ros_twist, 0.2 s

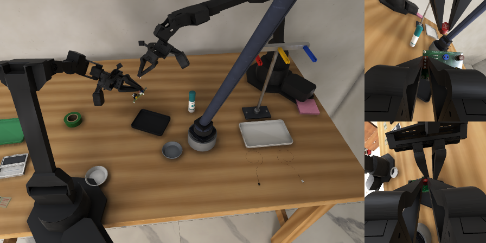R 242 71 183, 13 63 -77, 65 -64 -42, 7. L 245 87 125, -71 -61 -36, -70 57 43, 6. Camera -363 401 726, 50 -42 -76, -64 -77 1

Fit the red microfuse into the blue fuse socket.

right_twist: {linear: {x: -0.009, y: 0.028, z: -0.009}, angular: {x: -0.03, y: 0.01, z: 0.13}}
right_gripper: {position: 0.003}
left_twist: {linear: {x: 0.002, y: -0.003, z: -0.001}, angular: {x: -0.11, y: -0.04, z: -0.08}}
left_gripper: {position: 0.002}
